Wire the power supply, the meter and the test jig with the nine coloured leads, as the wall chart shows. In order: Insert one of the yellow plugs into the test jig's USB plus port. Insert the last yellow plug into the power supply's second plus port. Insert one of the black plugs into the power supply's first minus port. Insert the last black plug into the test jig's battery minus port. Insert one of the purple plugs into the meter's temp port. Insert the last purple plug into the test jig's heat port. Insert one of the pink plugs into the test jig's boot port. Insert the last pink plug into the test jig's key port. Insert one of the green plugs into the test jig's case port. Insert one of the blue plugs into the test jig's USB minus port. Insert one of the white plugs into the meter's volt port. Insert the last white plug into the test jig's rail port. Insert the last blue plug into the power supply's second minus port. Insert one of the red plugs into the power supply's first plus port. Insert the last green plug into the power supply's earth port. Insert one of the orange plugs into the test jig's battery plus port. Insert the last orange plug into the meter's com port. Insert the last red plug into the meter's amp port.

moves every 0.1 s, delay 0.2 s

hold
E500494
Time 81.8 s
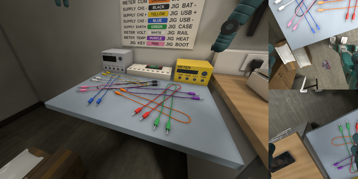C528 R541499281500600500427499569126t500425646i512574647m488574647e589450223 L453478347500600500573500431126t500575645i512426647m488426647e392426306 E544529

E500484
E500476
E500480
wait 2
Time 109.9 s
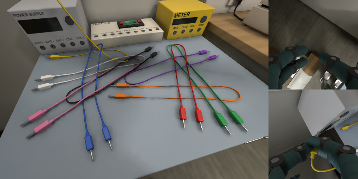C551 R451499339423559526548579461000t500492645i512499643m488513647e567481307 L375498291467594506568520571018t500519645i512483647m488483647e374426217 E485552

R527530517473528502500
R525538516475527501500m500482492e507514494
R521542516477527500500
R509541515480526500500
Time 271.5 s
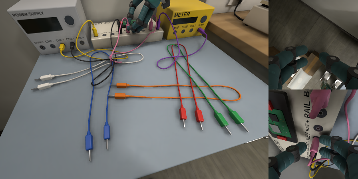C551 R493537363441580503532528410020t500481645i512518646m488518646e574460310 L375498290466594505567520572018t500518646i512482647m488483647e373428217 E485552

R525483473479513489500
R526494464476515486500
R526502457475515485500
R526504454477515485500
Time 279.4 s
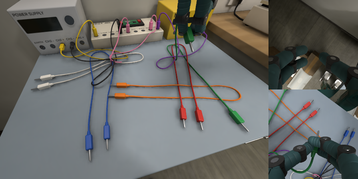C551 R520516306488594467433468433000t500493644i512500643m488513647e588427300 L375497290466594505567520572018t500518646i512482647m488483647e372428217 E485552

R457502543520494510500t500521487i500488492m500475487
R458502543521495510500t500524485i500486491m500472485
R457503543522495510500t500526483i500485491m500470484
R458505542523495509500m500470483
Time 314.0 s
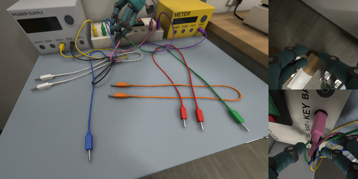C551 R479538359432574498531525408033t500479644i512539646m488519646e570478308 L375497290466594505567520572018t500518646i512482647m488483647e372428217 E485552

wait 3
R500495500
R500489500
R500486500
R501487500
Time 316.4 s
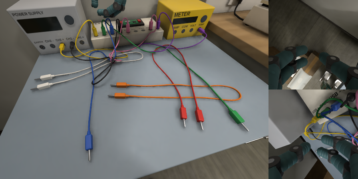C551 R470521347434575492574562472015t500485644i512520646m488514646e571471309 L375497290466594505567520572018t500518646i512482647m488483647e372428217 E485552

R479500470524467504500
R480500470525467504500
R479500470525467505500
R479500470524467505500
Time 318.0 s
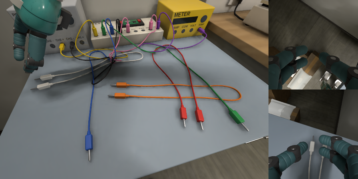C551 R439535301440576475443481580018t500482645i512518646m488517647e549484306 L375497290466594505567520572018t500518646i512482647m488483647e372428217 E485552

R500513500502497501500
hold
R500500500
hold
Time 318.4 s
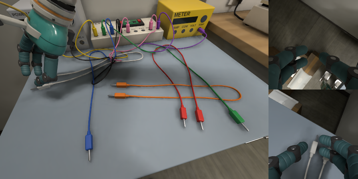C551 R438543300440575474434472570018t500482645i512518646m488517647e547490304 L375497290466594505567520572018t500518646i512482647m488483647e372428217 E485552

hold
R499502501
R498504502
R498505501
R498505501
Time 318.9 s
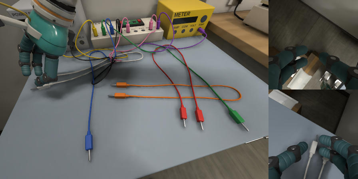C551 R438543300440575474435472570018t500482645i512518646m488517647e547490303 L375497290466594505567520572018t500518646i512482647m488483647e372428217 E485552

R498506502
R498506502
R499505501
R499505501
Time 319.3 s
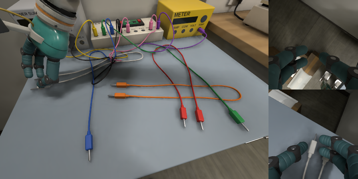C551 R437546301440575474435472570018t500482645i512518646m488517647e546491303 L375497290466594505567520572018t500518646i512482647m488483647e372428217 E485552

R500505500
R500505500
R500505500
R500506500
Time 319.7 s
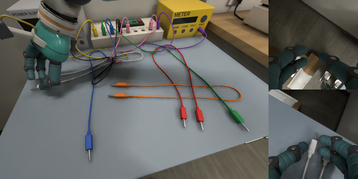C551 R437548301440575474435472570018t500482645i512518646m488517647e545492302 L375497290466594505567520572018t500518646i512482647m488483647e372428217 E485552

R500506500
R500506500
R500505500
R501506500
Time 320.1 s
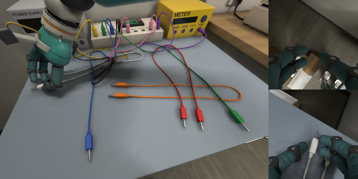C551 R436550301440575474435472570018t500482645i512518646m488517647e545494301 L375497290466594505567520572018t500518646i512482647m488483647e372428217 E485552

R500500500
Rt500498501
Rt500497501
hold
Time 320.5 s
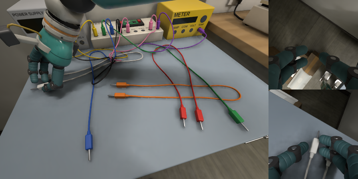C551 R437550301440575474435473571017t500483645i512518646m488517647e544494301 L375497290466594505567520572018t500518646i512482647m488483647e372428217 E485552

R500500500
hold
R500501500t500504500i500495500m500495500
hold
R500503500t500505500m500495500
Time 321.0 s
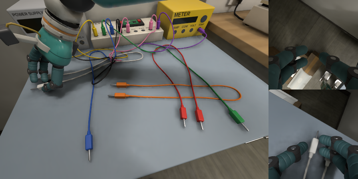C551 R436550301440575474435472570018t500482645i512518646m488517647e544494301 L375497290466594505567520572018t500518646i512482647m488483647e372428217 E485552

R500503500t500504500i500495500m500494500
Rt500504500i500495500m500495500
Rt500499500i500495500m500499499
Ri500495500m500500499
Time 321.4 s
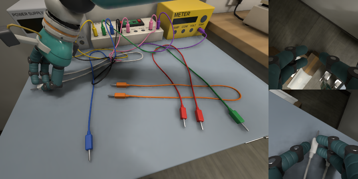C551 R436551301440575474435472570008t500487645i512513646m488512647e544494301 L375497290466594505567520572018t500518646i512482647m488483647e372428217 E485552

Ri500495500
Rt500506498i500496498m500494498
Rt500518492i500488494m500484494
R500499500t500528484i500480488m500475488
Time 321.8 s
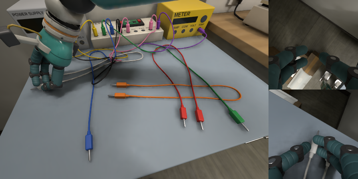C551 R436551301440575474435472570005t500488645i512507647m488512647e544494301 L375497290466594505567520572018t500518646i512482647m488483647e372428217 E485552

R500496500t500528482i500481489m500471485
R500492500t500524485i500486491m500471485
R500488500t500517491i500492495m500475488
R500487501t500511495i500496498m500479491
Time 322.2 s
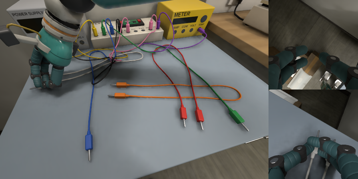C551 R436550301440575474435472570000t500494643i512498642m488513647e545494301 L375497290466594505567520572018t500518646i512482647m488483647e372428217 E485552

R500485501t500508497i500499499m500482492
R500486500i500498499
R500490500
R500494499
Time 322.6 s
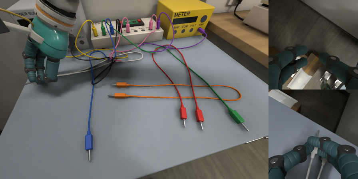C551 R437545301440575474435472570000t500493644i512499643m488513647e545491303 L375497290466594505567520572018t500518646i512482647m488483647e372428217 E485552

hold
hold
hold
R503490502500503497500
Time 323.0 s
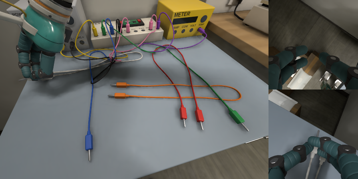C551 R437542301440575474435472570000t500492644i512499643m488513647e546489303 L375497290466594505567520572018t500518646i512482647m488483647e372428217 E485552

R508477504500507495500
R519464508501513491500t500512494i500496498m500480491
R531458512501517489500t500510496i500497499m500482492
R540457517501520488500t500511495i500496498m500480491
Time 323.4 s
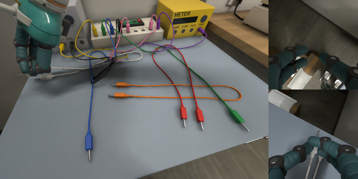C551 R438537302441578477437475573000t500492644i512499643m488513647e547485305 L375497290466594505567520572018t500518646i512482647m488483647e372428217 E485552

R547462520501521488500t500515493i500493497m500478490
R552471522502521489500t500518490i500491495m500476488
R555479523502522490500t500521488i500489494m500473486
R558487525503522491500t500523486i500487492m500471484
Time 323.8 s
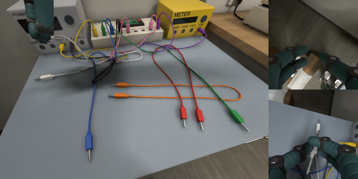C551 R455520309451587494457482588000t500492644i512499643m488512647e559468311 L375497290466594505567520572018t500518646i512482647m488483647e372428217 E485552

R559492525504521492500t500526484i500486491m500468482
R559496525505521494500t500525484
R560498526505521495500t500525484
R560500525505521495500
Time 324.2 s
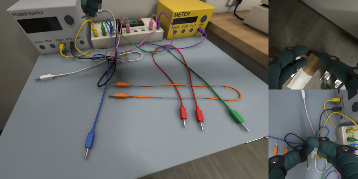C551 R479514320463592512484481597000t500493643i512497642m488512647e576458310 L375497290466594505567520572018t500518646i512482647m488483647e372428217 E485552

R560501525506521496500
R559502525508521497500e537491482
R559503525508521498500e536492480
R559505525509521499500e534496479
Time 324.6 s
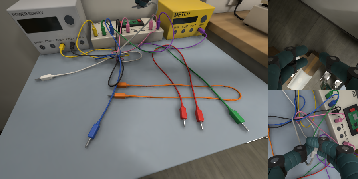C551 R505513331475592530514473595000t500493643i512496642m488512647e594454304 L375497290466594505567520572018t500518646i512482647m488483647e372428217 E485552

R559510525510521500500e532501478
R556517524511521501500t500520489i500490494m500471484e528506480
R553523523512521502500t500515493i500494497m500474487e523510482
R549534521512520503500t500509496i500498499m500479490
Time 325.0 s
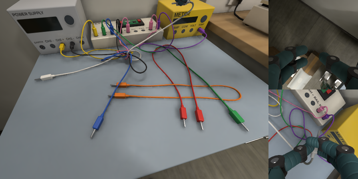C551 R531516343488587548542461582000t500494643i512496642m488512647e609452295 L375497290466594505567520572018t500518646i512482647m488483647e372428217 E485552

R544539519513519504500
R534545516513517505500t500511495
R523544514512514504500t500515493i500495497m500477489
R511536510507509503500t500518490i500492495m500475487
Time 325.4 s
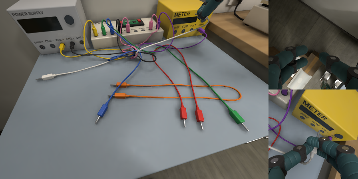C551 R553528353501577564565451558000t500492644i512498642m488512647e617459288 L375497290466594506567520572018t500518646i512482647m488483647e372428217 E485552

R503527507503504501500t500521488i500490494m500473485
R499514503t500520489m500473486
R499505501501500500500t500514493i500496498m500477489
R500500500t500509496i500499500m500481491
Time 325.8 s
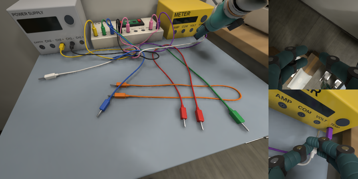C551 R559544358508570571575449542000t500492644i512497642m488512647e616470288 L375497290466594505567520572018t500518646i512482647m488483647e372428217 E485552

hold
Ri500499499
hold
hold
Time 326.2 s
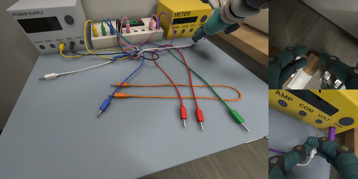C551 R559545358508569572575448541000t500491644i512497643m488512647e616472288 L375497290466594505567520572018t500518646i512482647m488483647e372428217 E485552

hold
hold
R499501503499499500500
R498501505498498499500
R498501506498497499500
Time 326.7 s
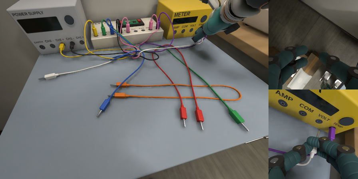C551 R559545358508569572575448542000t500491645i512498642m488512647e616472288 L375497290466594505567520572018t500518646i512482647m488483647e372428217 E485552

R499501506
R499500505
R499500505500499500500
R499499505
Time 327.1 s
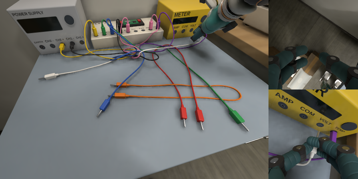C551 R558546361506571570573449545000t500491645i512498642m488512647e615471289 L375497290466594505567520572018t500518646i512482647m488483647e372428217 E485552

R499500505
R498500505
R498500505
R499500505
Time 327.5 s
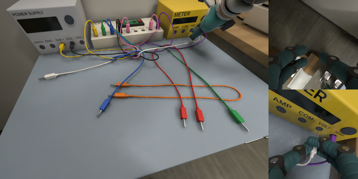C551 R558545363506571571573449546000t500491645i512498642m488512647e614471290 L375497290466594505567520572018t500518646i512482647m488483647e372428217 E485552

R499500504
R499500504
R499500504
R500500504t500511495i500497499m500480490
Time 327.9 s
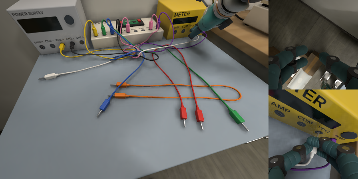C551 R557545365506571570573449546000t500491645i512498642m488512647e613472291 L375497290466594505567520572018t500518646i512482647m488483647e372428217 E485552

Rt500515493i500495497m500477489
Rt500519490i500492495m500475487
Rt500522488i500490494m500473485
R500499503500500501500t500526485i500488493m500470483
